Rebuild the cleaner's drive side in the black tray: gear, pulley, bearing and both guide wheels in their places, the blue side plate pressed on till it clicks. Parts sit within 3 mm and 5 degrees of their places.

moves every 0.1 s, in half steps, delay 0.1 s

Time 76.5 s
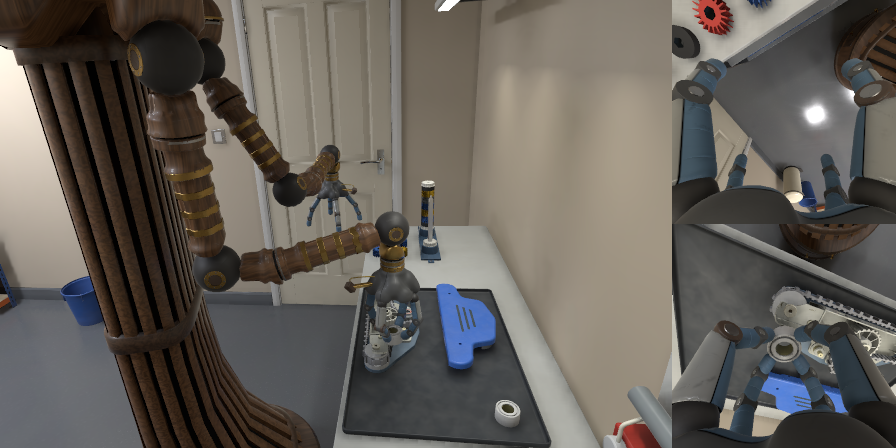C522 R529665479500600499554501584045t500468679i533501679m500533678r468500679e426607461 L489659664500600500517500401196t500610679i610500679m500390679r390500679e458593565

R525500598503490499500
R525502598503492499500e588488446
R526502596503492499500e600482452
R524500595504492500500t500511495i484498493e604476467
R524500599504492500500
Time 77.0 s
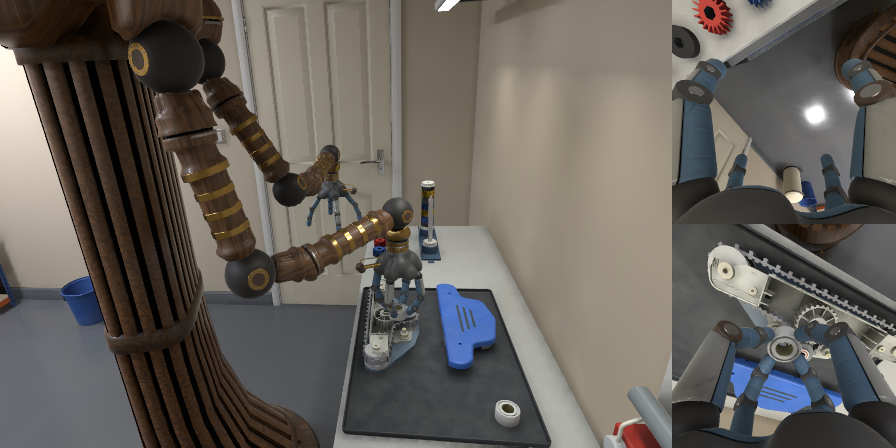C522 R536666506500600498546502589045t500468679i533501679m500533678r468500679e448605449 L489659664500600500517500401196t500610679i610500679m500390679r390500679e457593565

R526502596505492498500
R522506585
R518510567503498499500
R511512544
R505512521
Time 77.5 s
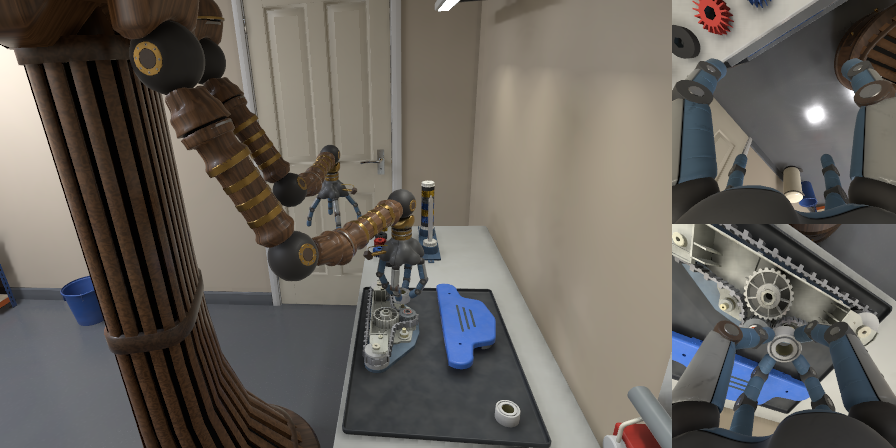C522 R542669530500600498542502591045t500468679i533500679m500533678r469500679e473596452 L489659665500600500517500401196t500610679i610500679m500390679r390500679e457593565

R502506505
hold
R499498497503500499500
hold
R498500499
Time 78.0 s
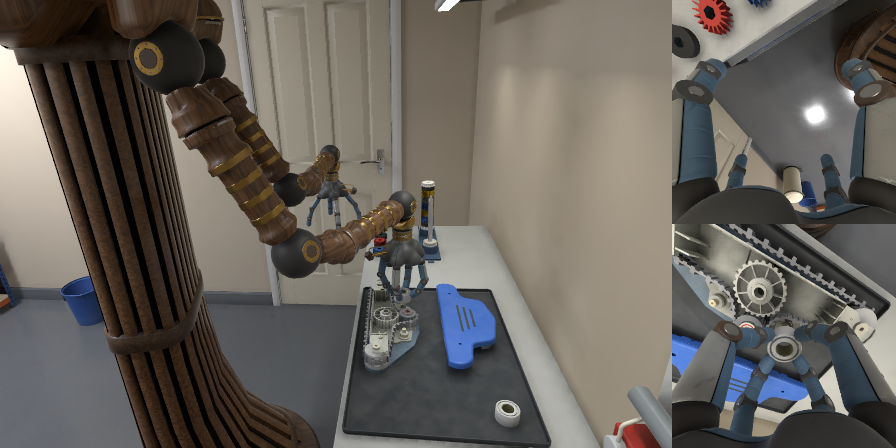C522 R542670531500600500542500591045t500468679i533500679m500533678r469500679e473596453 L489659665500600500517500401196t500610679i610500679m500390679r390500679e457593565

R499504497
R500508496
R500510496
R499514497
R498520499
